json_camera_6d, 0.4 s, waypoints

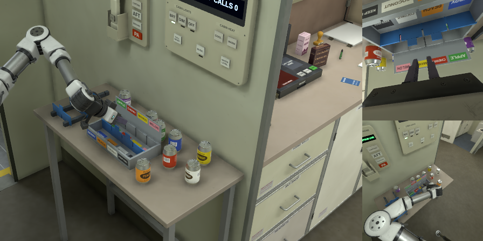R -230 -3 1802, 51 31 80, -68 -43 59, 22. Base. Camera 1152, 4 -83 -56
{"arm": {"position": [-0.230, -0.003, 1.802], "rotation": [-0.532, 0.847, 0.010, -0.678, -0.433, 0.593], "gripper": 0.022}, "base": [0.000, 0.000, 0.000]}

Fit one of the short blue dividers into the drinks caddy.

{"arm": {"position": [-0.294, -0.030, 1.830], "rotation": [-0.756, 0.589, -0.285, -0.612, -0.484, 0.625], "gripper": 0.022}, "base": [0.000, 0.000, 0.000]}
